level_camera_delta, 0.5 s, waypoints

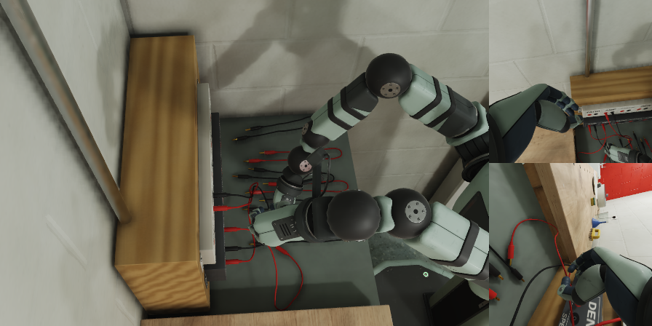R 55 1209 516, -47 88 1, -4 -1 -100, 4, tips 14 27 91, 15 51 92, 6 37 63, -8 34 55. L 34 776 356, -8 79 61, 90 -20 39, 9, tips 13 -29 105, 18 -50 105, 3 -50 105, -10 -51 102. Base. Camera 1363, -1 87 50, 100 1 0

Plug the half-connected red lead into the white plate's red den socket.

R577545516498528490496t500503498i501494498m500500500r500500499 L499501500500500500501t500500500i500499500m500500500r500499500 B500500500
